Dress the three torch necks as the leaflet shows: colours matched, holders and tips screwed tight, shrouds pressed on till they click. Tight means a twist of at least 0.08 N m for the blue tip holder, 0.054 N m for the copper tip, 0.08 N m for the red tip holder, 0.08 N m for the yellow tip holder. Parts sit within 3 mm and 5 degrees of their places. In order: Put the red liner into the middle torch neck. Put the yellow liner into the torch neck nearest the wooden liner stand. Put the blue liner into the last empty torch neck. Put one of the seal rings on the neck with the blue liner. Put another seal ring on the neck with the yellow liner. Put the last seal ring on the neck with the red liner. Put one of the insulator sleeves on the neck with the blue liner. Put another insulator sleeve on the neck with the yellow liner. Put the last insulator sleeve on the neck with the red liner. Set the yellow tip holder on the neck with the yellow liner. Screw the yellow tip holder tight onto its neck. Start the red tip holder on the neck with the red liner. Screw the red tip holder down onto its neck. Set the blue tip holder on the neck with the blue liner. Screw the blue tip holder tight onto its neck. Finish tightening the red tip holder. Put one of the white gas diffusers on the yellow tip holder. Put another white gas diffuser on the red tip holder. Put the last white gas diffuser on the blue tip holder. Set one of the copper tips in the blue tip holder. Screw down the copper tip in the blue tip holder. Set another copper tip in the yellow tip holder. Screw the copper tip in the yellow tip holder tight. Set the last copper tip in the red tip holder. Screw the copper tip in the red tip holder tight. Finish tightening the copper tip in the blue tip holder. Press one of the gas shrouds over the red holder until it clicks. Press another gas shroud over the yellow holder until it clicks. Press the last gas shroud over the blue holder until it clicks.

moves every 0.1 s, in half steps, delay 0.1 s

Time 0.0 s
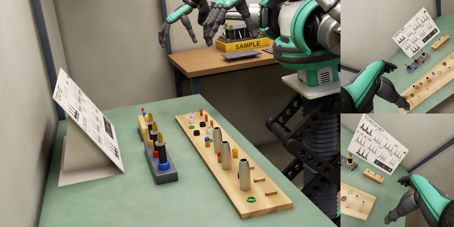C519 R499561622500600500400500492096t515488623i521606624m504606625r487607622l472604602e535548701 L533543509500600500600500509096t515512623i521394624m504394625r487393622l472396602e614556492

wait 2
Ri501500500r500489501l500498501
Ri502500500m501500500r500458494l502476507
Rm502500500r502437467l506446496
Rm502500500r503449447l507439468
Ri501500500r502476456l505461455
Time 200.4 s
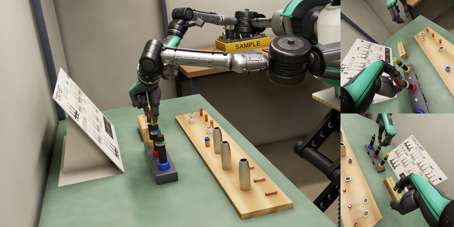C519 R489586604500600500427500432029t515525624i523569626m506569625r490540566l479539559e569558672 L475596525500600501540501409010t515466624i524441626m506441625r490458556l478459551e563558486

L501498498498448499500t500502500i500497500m500497500e524504432
L503500499499424502500
L504500500501412503500r500501502l500501501
L503500503502406501500t500501500i500499500m500499500r500501504l500501503
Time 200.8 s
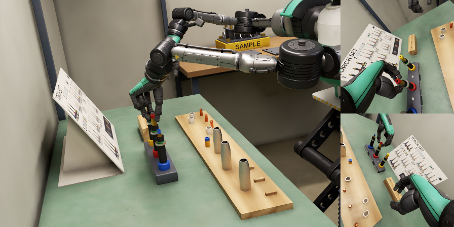C519 R489586604500600500427500432029t515525624i523569626m506569625r490540566l479539559e569558672 L475596525500600499573499432015t515468624i524438625m506438625r490458556l478459551e566558476

L500498504502402501500t500501500m500499500l500501503
L499498504500400500500e496466511
L499498502500396500500t500501500r500500502l500500502
L499498502500394500500
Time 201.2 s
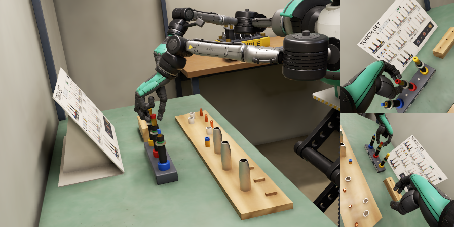C519 R489586604500600500427500432029t515525624i523569626m506569625r490540566l479539559e569558672 L475596525500600500600500496017t515469624i524437625m506437625r490459560l478460554e568554472

L499498502497392501500r500500502e473478584
L499498502497392501500i500501500m500501500r500501505l501501504
L499496502498402499500t500495500i500505500m500505500
L500498500498416499500
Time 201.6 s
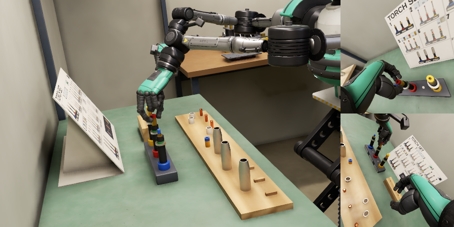C519 R489586604500600500427500432029t515525624i523569626m506569625r490540566l479539559e569558672 L475596525499600500575500566017t515469624i524437625m506437625r490460564l478460558e563549487

L500498500498426499500i500506500m500505500
L502500501500444500500t501501500i500506500m500506500
L504500501501472498500i500506500
Lt501496499i499502499m500502499
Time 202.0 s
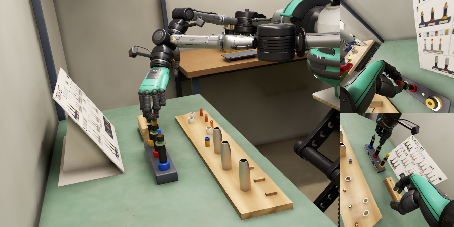C519 R489586604500600500427500432029t515525624i523569626m506569625r490540566l479539559e569558672 L475596525499600500538500593010t514468625i524444626m506443626r490460566l479461559e561551508

Lt501489497i499503498m500503497r500500499l500500499
Lt501484495i498505497m500505496r500500497l500500497
L502500501500514500500t501488497i499505498m500505498l501500497
L502500501500542500500r500500497
